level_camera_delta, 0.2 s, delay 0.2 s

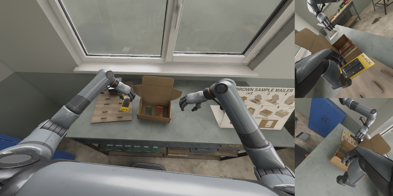R 250 515 318, 1 100 0, -98 1 19, 44, tips 17 17 123, 26 77 125, 6 77 125, -15 77 121. L -146 560 432, 1 100 6, -99 0 15, 47, tips 17 -15 124, 26 -78 125, 6 -78 124, -15 -72 121. Base. Head 5 52. Camera 1544, 0 79 62, 100 0 0

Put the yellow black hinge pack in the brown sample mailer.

R503496508492512506501t500500500i500500500m500500500r500500500 L526499497500500500485t503476496i499514498m500507499r500500500 B500500500
